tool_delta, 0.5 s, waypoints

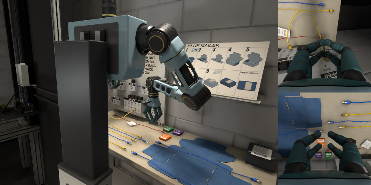R 87 364 960, 0 100 0, -76 0 65, 15, tips 19 -16 131, 19 15 131, -19 16 131, -19 -15 131. L -204 252 1366, -19 97 16, -73 -25 63, 0, tips 19 7 130, 19 -5 130, -19 -8 131, -19 7 130. Base. Camera 520, 0 21 98, 100 -2 0

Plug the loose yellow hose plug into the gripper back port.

R500500500500500500499t500500500i500499500m500500500r500499500 L496500502500499500500t500497499i500505498m500507497r500493497 B500500500
